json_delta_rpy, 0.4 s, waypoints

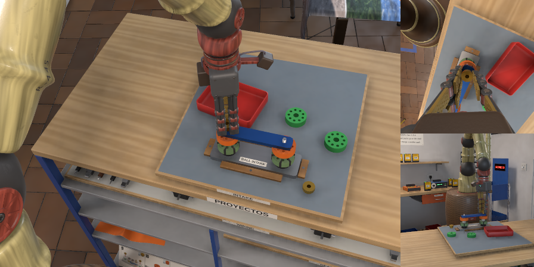R 562 -13 131, 0 0 -100, 87 50 0, 23. Camera 9 -295 868, 53 34 -78, 43 -90 -9

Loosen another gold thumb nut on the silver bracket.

{"arm": {"position": {"x": -0.2, "y": 2.9, "z": 0.5}, "rotation": {"roll": -0.1, "pitch": 0.1, "yaw": 45.5}, "grip": 0.25}}
